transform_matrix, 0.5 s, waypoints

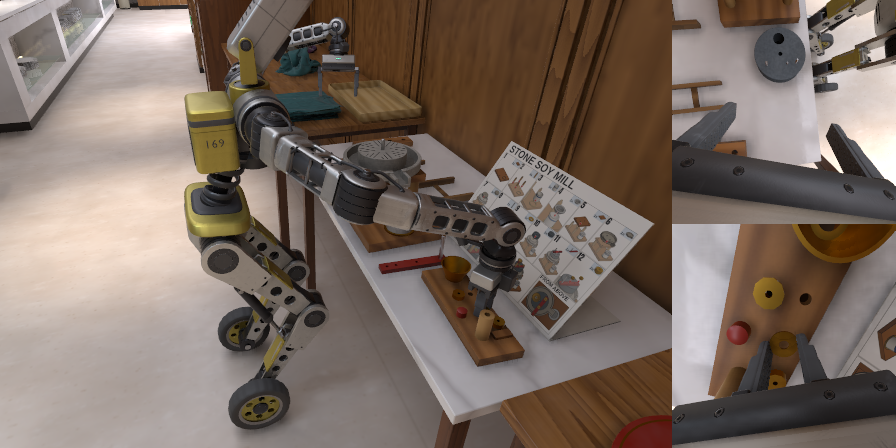R 423 -577 34, 0 0 -100, 87 50 0, 31. L 378 293 263, -13 -37 -92, -94 33 0, 110. Base. Camera -108 -1144 697, 27 80 -54, 95 -31 1
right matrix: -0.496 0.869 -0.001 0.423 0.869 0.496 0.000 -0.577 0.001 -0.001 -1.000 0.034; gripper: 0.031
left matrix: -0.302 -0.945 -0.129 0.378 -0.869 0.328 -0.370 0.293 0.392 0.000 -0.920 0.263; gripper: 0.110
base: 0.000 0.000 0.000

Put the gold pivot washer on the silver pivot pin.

right matrix: -0.508 0.861 0.000 0.422 0.861 0.508 0.003 -0.568 0.002 0.001 -1.000 0.062; gripper: 0.000
